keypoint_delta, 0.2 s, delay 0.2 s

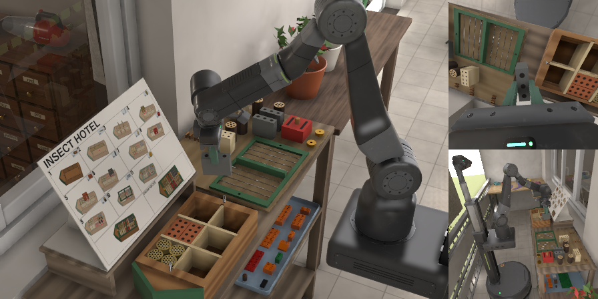R -27 966 1338, 8 98 16, -11 17 -98, 24. Base. Camera 1995, 0 58 82, 100 0 0

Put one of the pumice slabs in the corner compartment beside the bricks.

R471502430508502484501496532 B500500500
